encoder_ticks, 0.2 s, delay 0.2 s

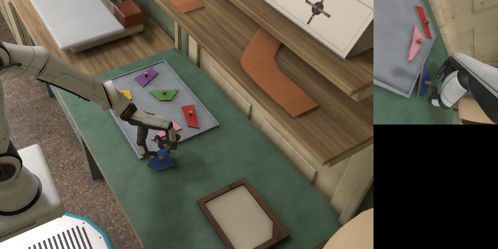R joints -7 8 133 105 -42 -94, 550 -94 848, -7 -56 -83, 99 -13 0, 15, tips 24 41 155, 24 93 157, 9 61 105, -14 57 93, -30 55 84. Torso joints 435. Camera 197 -930 1980, 32 60 -73, 88 -47 0
1966,2135,3564,3247,1574,980,15,24,41,155,24,93,157,9,61,105,-14,57,93,-30,55,84,435

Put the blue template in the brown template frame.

1966,2167,3566,3205,1572,1037,15,24,41,155,24,92,157,8,61,105,-14,57,94,-30,55,84,435
